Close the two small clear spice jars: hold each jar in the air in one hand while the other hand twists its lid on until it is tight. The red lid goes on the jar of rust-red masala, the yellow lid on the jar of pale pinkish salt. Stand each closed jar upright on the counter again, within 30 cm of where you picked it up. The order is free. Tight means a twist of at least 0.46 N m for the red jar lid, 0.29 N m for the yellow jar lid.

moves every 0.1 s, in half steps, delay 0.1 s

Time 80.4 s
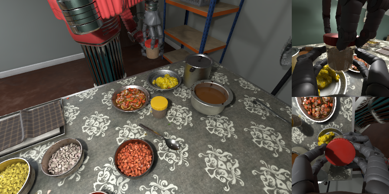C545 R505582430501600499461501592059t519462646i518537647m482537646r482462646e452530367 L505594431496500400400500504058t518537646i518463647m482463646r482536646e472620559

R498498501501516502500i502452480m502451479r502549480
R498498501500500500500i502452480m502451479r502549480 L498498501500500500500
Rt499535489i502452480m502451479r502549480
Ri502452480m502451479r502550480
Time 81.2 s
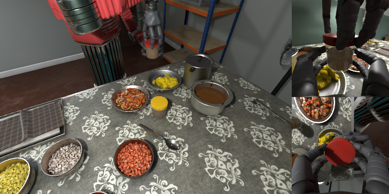C545 R505582430501600499463501593059t519462646i518537647m482537646r482462646e452530367 L505594431494500400400500506058t518536646i518462647m482462647r482535646e473619560

Ri502452480m502451479r502549480
Ri502452480m502451479r502549480
Ri502452480m502451479r502549480
Ri502452480m502451479r502549480
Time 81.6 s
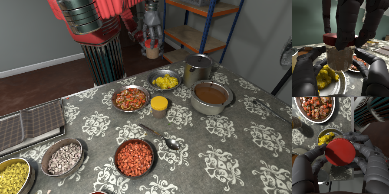C545 R505582430501600499463501593059t519462646i518537647m482537646r482462646e452530367 L505594431494500400400500506058t518536646i518462647m482462647r482535646e473619560

Ri502452480m502451479r502549480
Ri502452480m502451479r502549480
Ri502452480m502451479r502549480
Ri502452480m502451479r502549480
Ri502452480m502451479r502549480
Ri502452480m502451479r502549480
Ri502452480m502451479r502549480
Ri502452480m502451479r502549480
Ri502452480m502451479r502549480
Ri502452480m502451479r502549480
Ri502452479m502451478r502549479
Ri502452479m502451478r502549479
Ri502452480m502451479r502549480
Ri502452480m502451479r502549480
Ri502452479m502451478r502549479
Ri502452479m502451478r502549479
Ri502452479m502451478r502549479
Ri502452480m502451479r502549480
Ri502452480m502451479r502549480
Ri502452479m502451478r502549479
Ri502452479m502451478r502549479
Ri502452479m502451478r502549479
Ri502452480m502451479r502549480
Ri502452480m502451479r502549480
Ri502452479m502451478r502549479
Ri502452479m502451478r502549479
Ri502452479m502451478r502549479
Ri502452480m502451479r502549480
Ri502452480m502451479r502549480
Ri502452479m502451478r502549479
Ri502452479m502451478r502549479
Ri502452479m502451478r502549479
Ri502452479m502451478r502549479
Ri502452479m502451478r502549479
Ri502452479m502451478r502549479 Lt500465488i500552477m500551478r500452479
R499496503i502452479m502451478r502549479 Lt500478495i500536489m500535490r500468491
Ri502452479m502451478r502549479 L499496503t500500501i500507499m500506499r500496500
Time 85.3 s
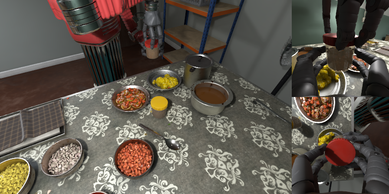C545 R505582430501600499463501593059t519462646i518537646m482537646r482462646e452530367 L505594431494500400400500506058t518536646i518462647m482462647r482536646e473619560

Ri502452480m502451479r502549480 Lt500513501i500489500m500489500r500513501
Ri502452480m502451479r502549480 Lt500514501i500487500m500487500r500515501
Rt499534489i502452479m502451478r502549479 Lt500512500i500486499m500486500r500515500
R498498501i502452479m502451478r502549479 Lt500503499i500495499m500495499r500506499
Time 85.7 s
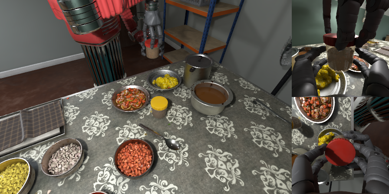C545 R505582430501600499464501593059t519462646i518537646m482537646r482462646e452530367 L505594432495500400400500505077t518547647i518454647m482454647r482545647e472620560

Ri502452479m502451478r502549479 Lr500500499
R498498494i502452479m502451478r502549479 L500498504m500502500r500498500
R494500474i502452479m502451478r502549479 L500498515i500501500
R488504449i502452479m502451478r502549479 L500498532
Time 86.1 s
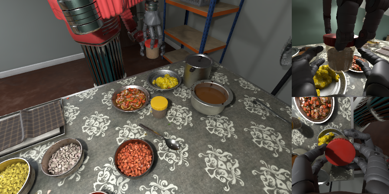C545 R505582430501600500464501593059t519462646i518537646m482537646r482462646e452530367 L505594432496500400400500504085t518550646i518449646m482449646r482551646e472620560

R477510421500498500500i502452479m502451478r502549479 L499496552
R467518401i503452479m502451478r502549479 L500498565
R457524388500498500500i503452479m502451478r503549479 L502498564
R454526387500496500500i503452479m502451478r503549479 L500498554
